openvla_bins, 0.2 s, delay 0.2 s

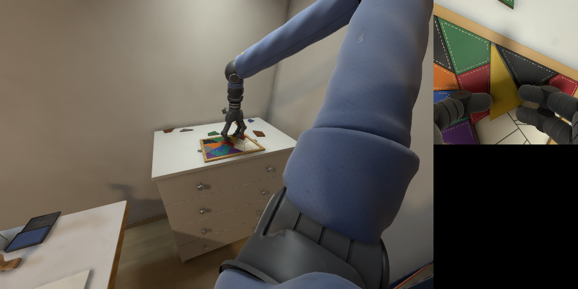R 94 -35 826, 2 84 54, 77 -35 53, 32, tips 0 -29 159, 15 25 160, -15 24 160. Base. Head -51 32. Camera 433, 0 -85 -53

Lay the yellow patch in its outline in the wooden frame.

129 130 130 131 125 126 29 128 128 128 128 128 128 128 128 128 128 128 128 128 128
